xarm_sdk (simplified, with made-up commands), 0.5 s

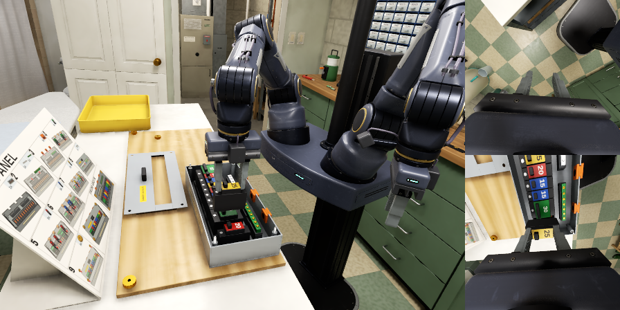R 499 159 178, -1 -1 -100, -96 29 0, 43. L 263 399 184, 0 0 -100, -82 -57 0, 41. Base. Camera 792 628 532, -47 -76 -45, -86 51 6
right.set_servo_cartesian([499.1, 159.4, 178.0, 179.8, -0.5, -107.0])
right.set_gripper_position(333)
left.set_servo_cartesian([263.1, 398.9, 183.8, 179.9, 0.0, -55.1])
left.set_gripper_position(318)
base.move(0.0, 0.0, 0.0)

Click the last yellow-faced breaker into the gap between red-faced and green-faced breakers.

right.set_servo_cartesian([499.0, 172.2, 152.4, 179.9, -0.3, -103.8])
right.set_gripper_position(256)
left.set_servo_cartesian([263.1, 398.5, 183.9, 179.9, 0.0, -55.1])
